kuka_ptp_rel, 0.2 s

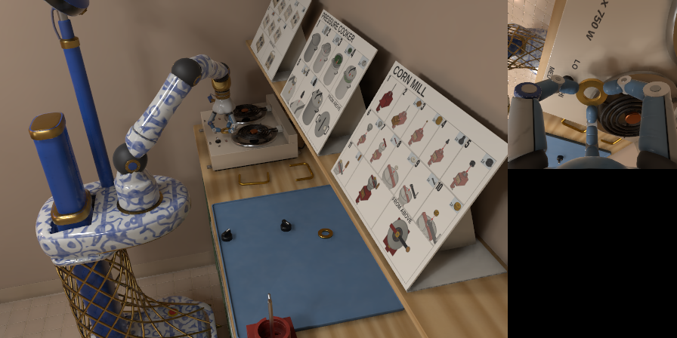R joints -10 40 50 91 -32 65 68, 416 344 110, -1 0 -100, 100 0 -1, 40, tips 0 -30 133, 24 12 132, -24 13 132. Torso joints 551. Base. Camera 263 -1512 1034, 11 85 -52, 98 -18 -8

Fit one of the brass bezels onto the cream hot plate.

PTP_REL {A1 -7.60, A2 4.42, A3 -1.25, A4 -8.12, A5 -1.48, A6 3.49, A7 3.15}
GRIP(25.5)
SET_torso({t1 0.9})
